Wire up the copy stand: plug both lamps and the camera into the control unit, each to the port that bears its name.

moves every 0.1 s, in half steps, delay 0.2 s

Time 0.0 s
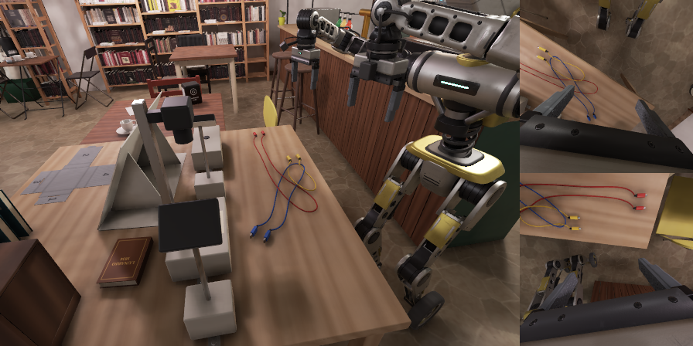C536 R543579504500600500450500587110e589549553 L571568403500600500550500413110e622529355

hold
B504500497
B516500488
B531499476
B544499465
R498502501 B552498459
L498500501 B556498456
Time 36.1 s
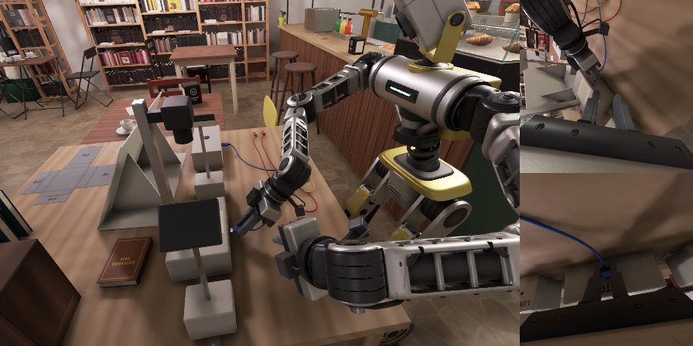C536 R487632365437577489517500402016e534580441 L512605328466564568529576442026e602570303

R486500497
L498500500
hold
hold
hold
R480500497499500506500
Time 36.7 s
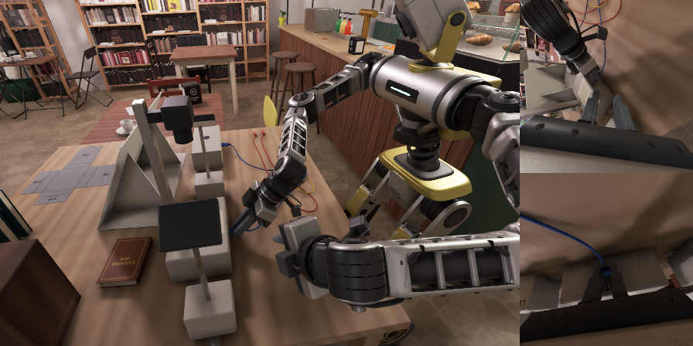C536 R485632365438577489517500401016e535579440 L512604328466564568529576442026e602570303

R470500495498500508500
R474500496
R478500497499498506500
R486500499
R494500499
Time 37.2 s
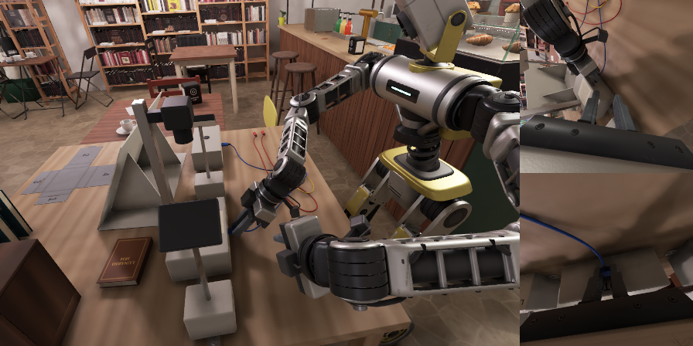C536 R484632364437577489517501401016e535579439 L512604328465564568529576442026e602570303

R498500500
R502500500
hold
hold
hold
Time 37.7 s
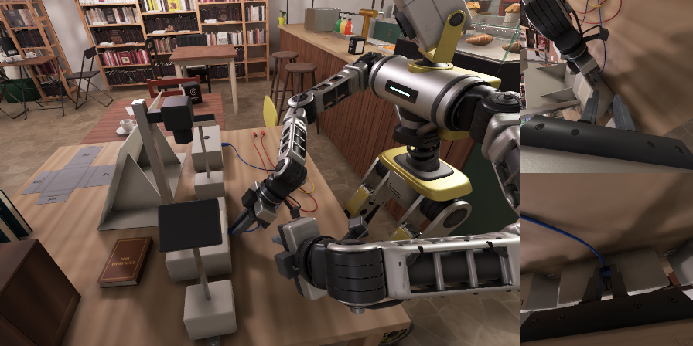C536 R484632364435575489518500402016e534580441 L512605328466564568529576442026e602570303

R502498500500500500516
hold
hold
hold
L499500504499504506500
L499500514494510515500
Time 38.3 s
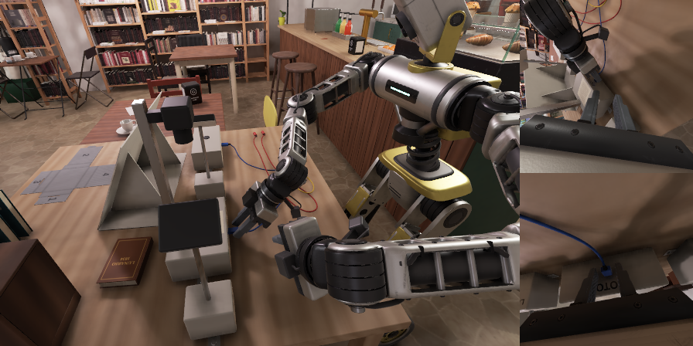C536 R485632364435575489518500402032e534580441 L512605328466564568529576442026e602570303

R510486502 L497500524490518526500
R528460504 L494500534485528540500
R533450524502496499500 L494498546481536555500e513510497
R527460553507486496500 L494496554476542566500e515514497
R514478581510478494500 L492498560471546573503e515518499
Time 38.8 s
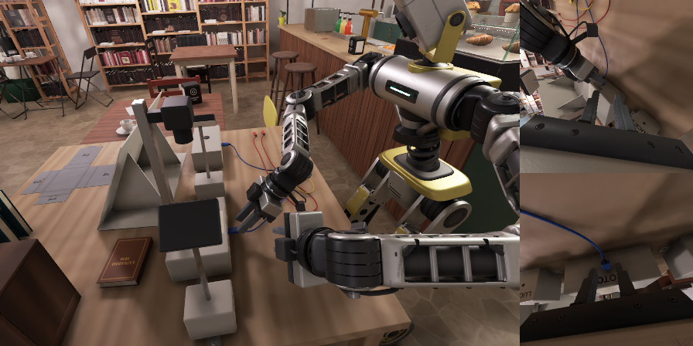C536 R490625367436576488519501402032e531577445 L511604336460560569491572432026e605572302

R506496598512472493500 L491498566466546574500
R500504607514468491500 L492498568460542575500
R498506608514468491500 L492500570456538576500
R498506608514468491500 L491500568454536574500
R498508608514466491500 L491498566452536573500e497512503
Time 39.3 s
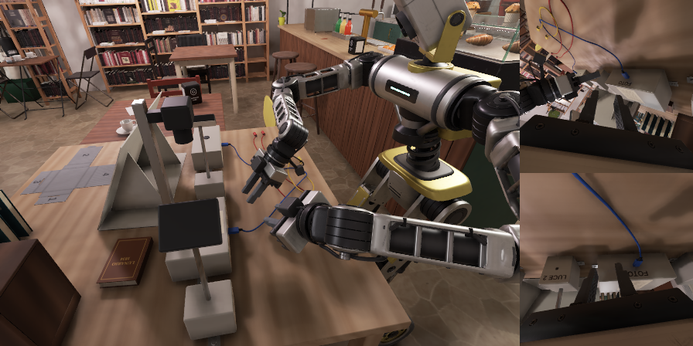C536 R492622393445581481544509411032e522574475 L509604354449552568427516433029e608578302

R498508608514468491500 L491498564447536570500e491506504
R500506609514468491500 L492500562440534564500e482502506
R500506609514468491500 L491502564437532561503e473498508
R500506609514468491500 L491502566435532561500
R500506607514468491500 L491500566432534556500
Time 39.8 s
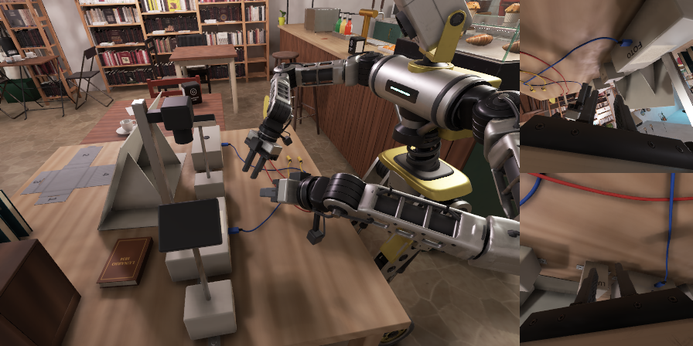C536 R491624423458588477570515430032e527570506 L506604372438550561425439474032e604580304

R500506607514468491500 L493500564431536550500
R498506608514468491497 L493502558430538545500
R498506608514468493497 L494504552429538541500
R498504608514468493500 L495504548434536536500
R499504611516468491500e546480550 L495502540444530528500
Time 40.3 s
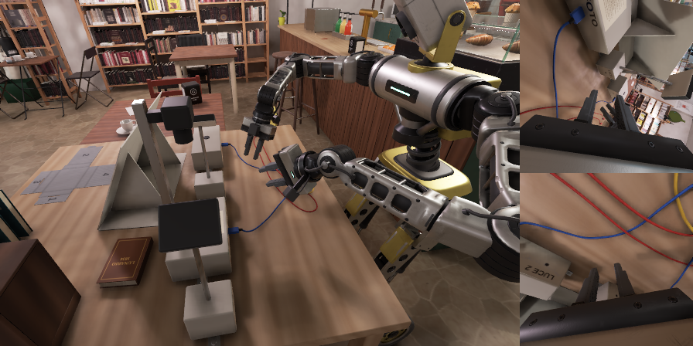C536 R491625452472594478589516457029e540566528 L504604389433555549466418546032e591579310

R499504611516468491500 L497502530459522519500
R500506609514468491500 L497502520474514515500
R500506609514466491500 L497500512486508509500
R499506611514466491500
R499504611514468493500
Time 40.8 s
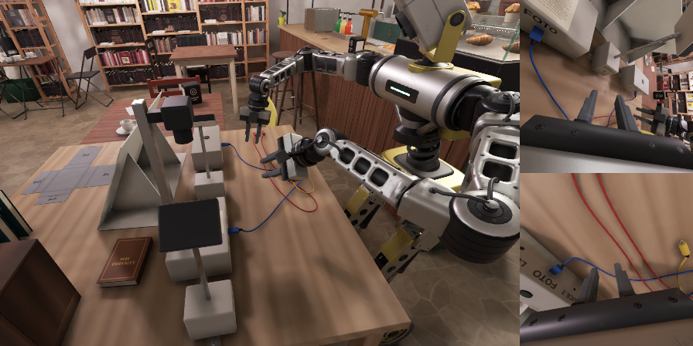C536 R491627483486598485598512488029e552563539 L503605397431559542492436576032e583576314

R499504611514468493500
R498504608514468491500
R498504606514468491500 L500500500
R498504590513472495500
R499502567509480496500
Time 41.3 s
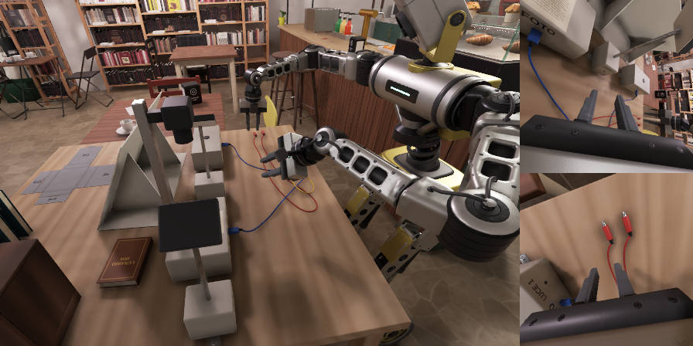C536 R491628513497600494598504519029e558563544 L503605397431559542492436576032e583576314

R498500543507488497500
R500500527505492497500
R500502516
hold
hold
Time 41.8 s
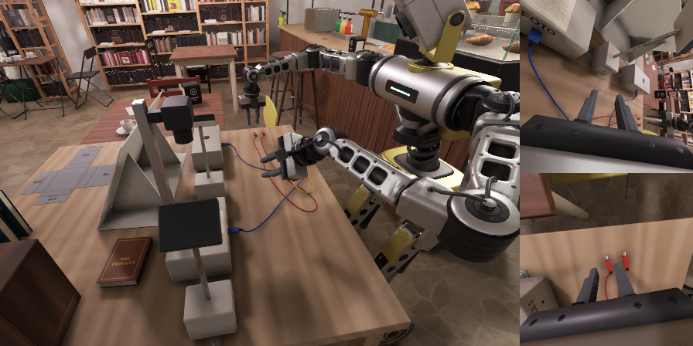C536 R491628525500600500595500530029e560563544 L503605397431559542492436576032e583576314

hold
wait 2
R500518500
R500538500500498500500
R502544500
R502542500
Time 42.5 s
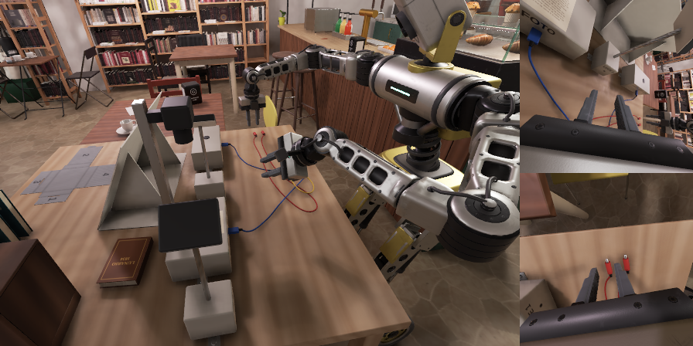C536 R491632525500600500595500531029e559563544 L503605397431559542492436576032e583576314

R501536502
R500530502
R500518500
hold
hold
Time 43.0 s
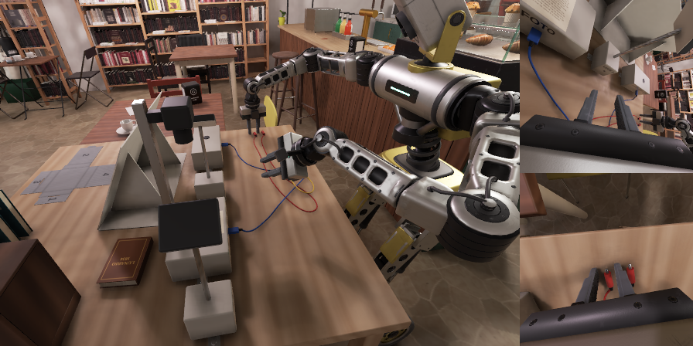C536 R491641525500600500595500531029e558565543 L503605397431559542492436576032e583576314

R500498500501500502471
hold
R500500500500500500500
hold
hold
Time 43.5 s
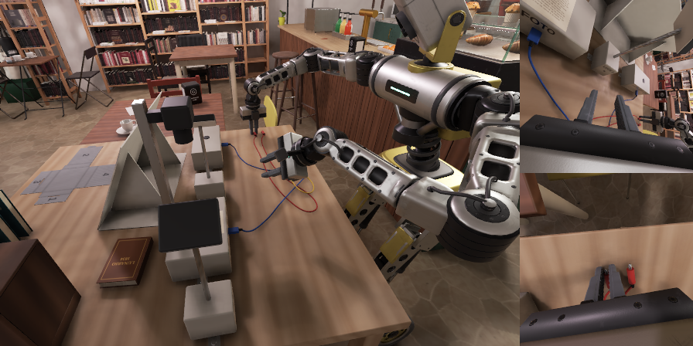C536 R491641525500600500595500531011e558565543 L503605397431559542492436576032e583576314

hold
R500476500
R499448496
R499430479495494503500
R497428458491486504500
R495448423486474509500
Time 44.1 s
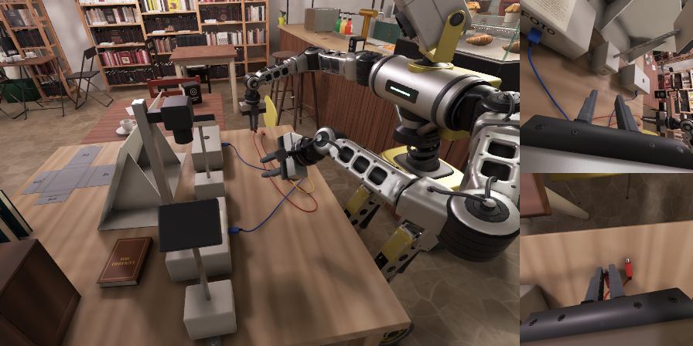C536 R491632523498600499594502533010e560563544 L503605397431559542492436576032e583576314

R494472394478464513500
R493486379474460516500e487494493 Le500500500
R493490377474460516500
R493488377474460516500
R495490380474460515500
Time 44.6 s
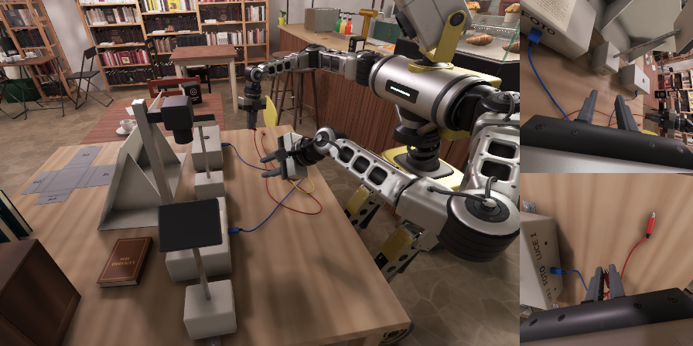C536 R489623495490597478578522559010e557562543 L503605397431559542492436576032e583576314

R495488380474460515500
R495488380476460517500
R497488380476460517500
R497488380474460515500e456510461
R497486380474460515500
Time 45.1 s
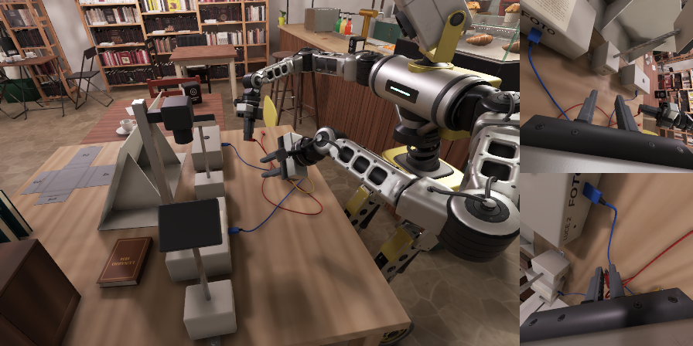C536 R488620462490587452546547575010e547565536 L503605397431559542492436576032e583576314

R497484380476460517500 L500502502
R499488381476460517500 L495504519
R500488385474462516500 L489508539
R499488399476466513500 L483514556
R500490418483472512500 L479516563
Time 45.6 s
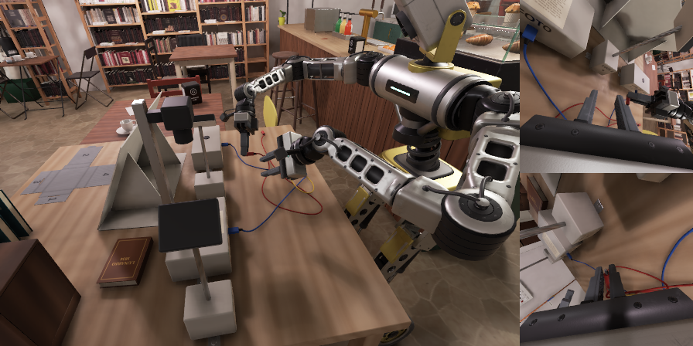C536 R487616429501572430508570571011e535571521 L502606401431559542492436576032e579577317

R500494445488482507500 L483512556
R499496469493490504500 L489508540
R501498488 L495504521
hold
R500498500500500500500
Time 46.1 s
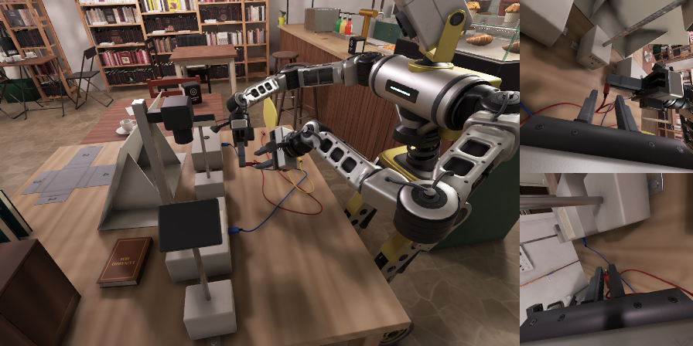C536 R487615415508565424493576564011e530575511 L498609414431559542492436576032e571581327

hold
R500500500
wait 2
L486514507500500502500
L472526514
L469526518500500502500
L476518513
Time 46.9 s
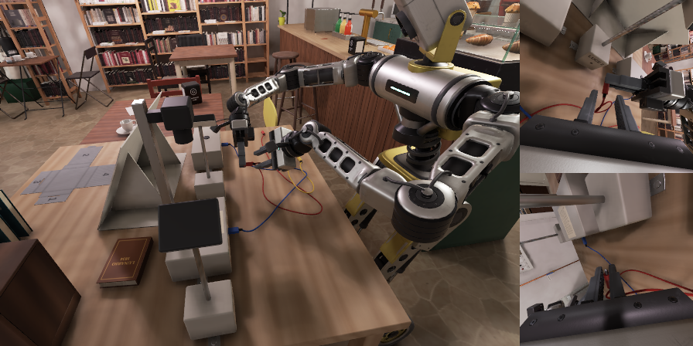C536 R487614415508565424492576564011e530575511 L496611414430558542492436576032e570582329

L488510507
hold
hold
L500500500502500500468
hold
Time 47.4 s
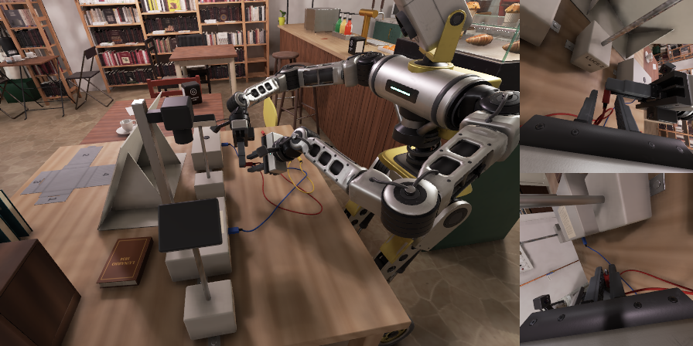C536 R487615415508565424493576564011e530575512 L492614417430558542493436576032e568583332

hold
hold
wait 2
R500500500500500500515
hold
hold
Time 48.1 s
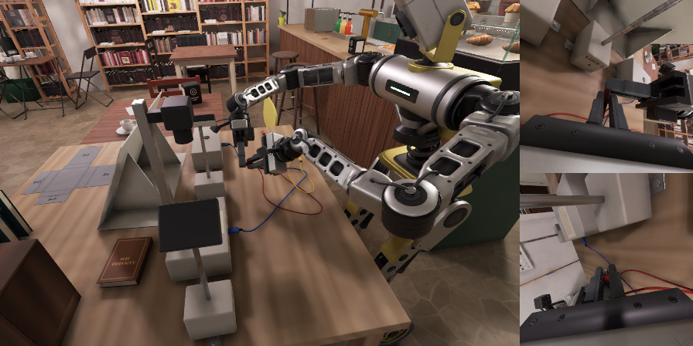C536 R487615415508565424493576564013e530575511 L492614417430557542493435576011e568584332

hold
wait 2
R499490512e500486508 L502500490498500500500
R497474532 L506504475494500501500
R502466554 L510506449488500499500
R513468569 L512510421484498496500
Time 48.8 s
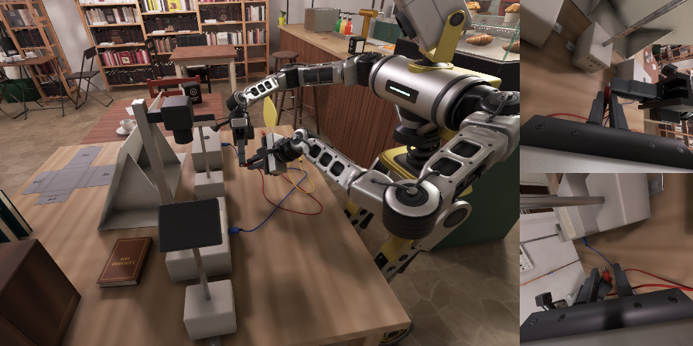C536 R487612418508565424492576564026e531573514 L493614414430558541493437577011e569583330

R520474574 L517514401481498495500
R523480571 L517516389478498497500
R521486560 L518514385476498497500
R515492542 L518514385477498495500
R509494525 L518514385477496495500
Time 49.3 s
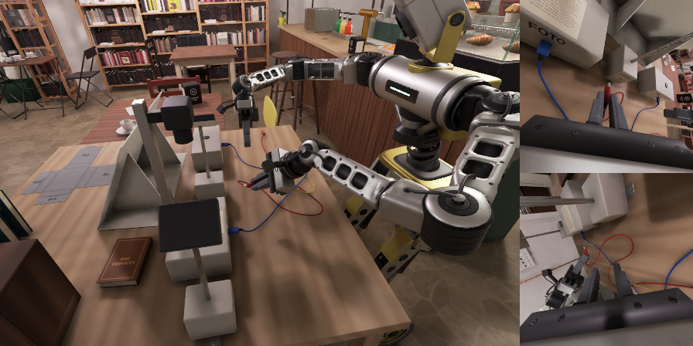C536 R492605437508565424493576564026e540570528 L497618387431567528490453587011e581576316

L518516385477496495500
L518514385476498497500
L518514385476498497500
R500500500 L518514385476496497500
L519512383477496495500
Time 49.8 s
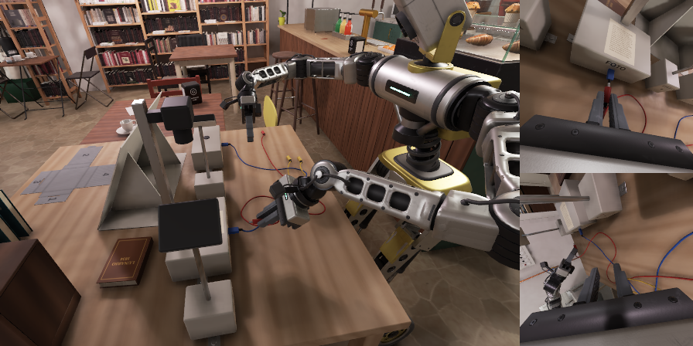C536 R493604440508564424493576564026e542569530 L502622355433574511486474595011e595570306

L519512383477498495500e543478481
L520514386476498497500
L511516398480496497500
L494524419484498496500
L480530446490498498500
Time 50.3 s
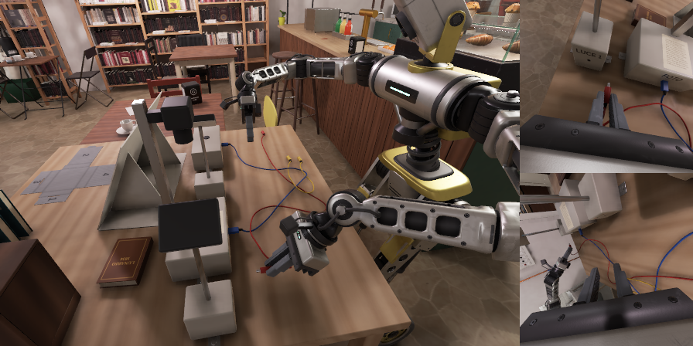C536 R493604440508565424493576564026e542569530 L507626324436576493483495598011e607567301

L471530475
L476522490
L488510499
hold
hold
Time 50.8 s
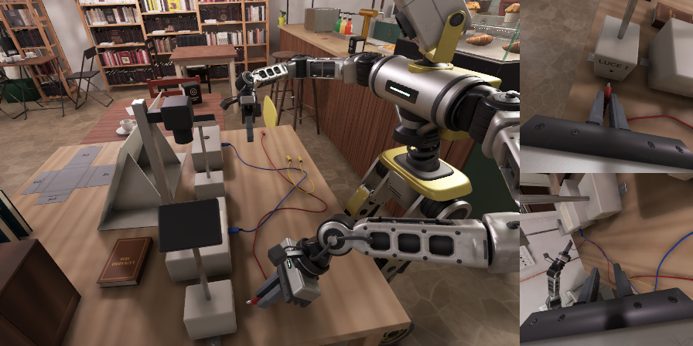C536 R493604440508565424493576564026e542569530 L501632316437577489482500598011e602569302

L500500500
hold
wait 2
L486498497498502500500
L473496494
L472496496
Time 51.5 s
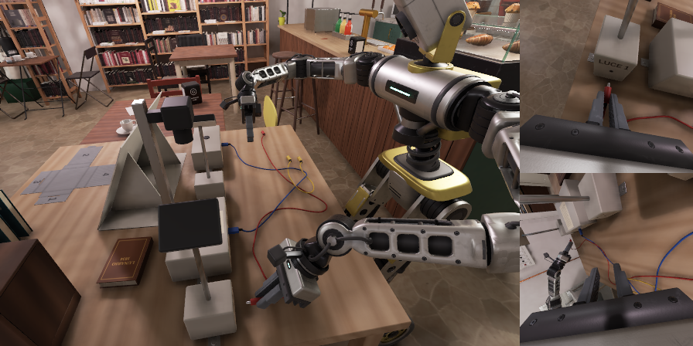C536 R493604440508565424493576564026e542569530 L500632316437577489483500598011e601569303

L479498495
L484500496
L486500499
L486500497
L484500496
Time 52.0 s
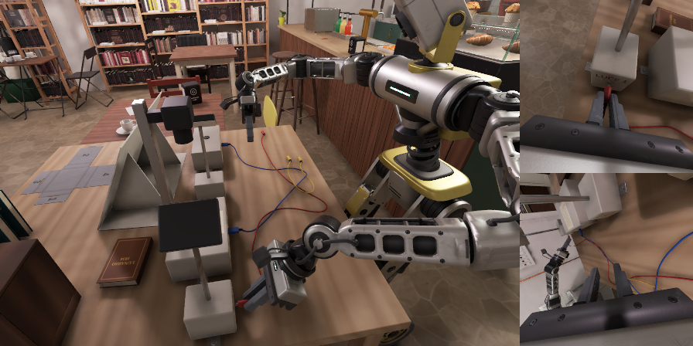C536 R493604440508565424492576564026e542569530 L495632315437577489483500598011e597569305

L486500497
R498502500
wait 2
L481500495
L472500496
hold
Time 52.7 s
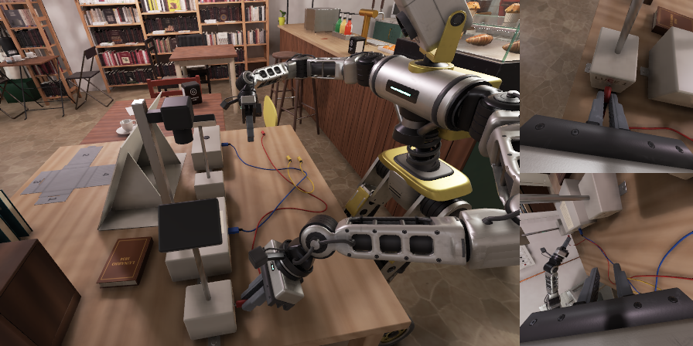C536 R493604440508565424492576564026e542569530 L494631315438577489483500599011e595569305

L481498495
L490496498
L496496499
L500496500
L502496500
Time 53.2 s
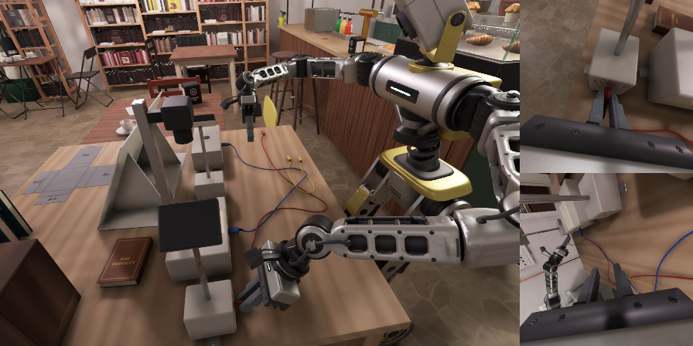C536 R493604440508565424493576564026e542569530 L493632315438578489483500599011e595569305

L502496500
hold
hold
L504496501500500502517
hold
hold
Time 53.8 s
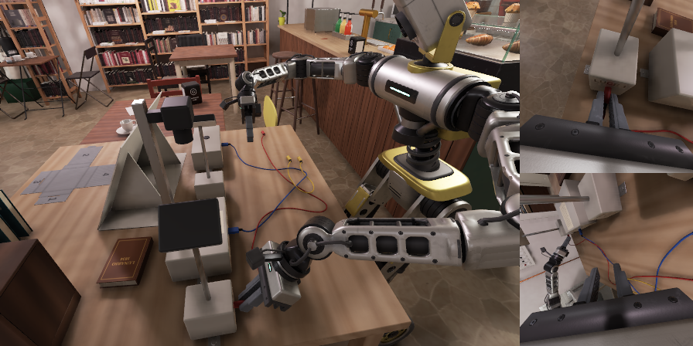C536 R493605440508565424493576564026e542569530 L493632315437577489483500599013e595569305

hold
R500504508502504500500
R501508523508512500500
R502514544517524498500 L514482501
R503522566525536498500 L534450506
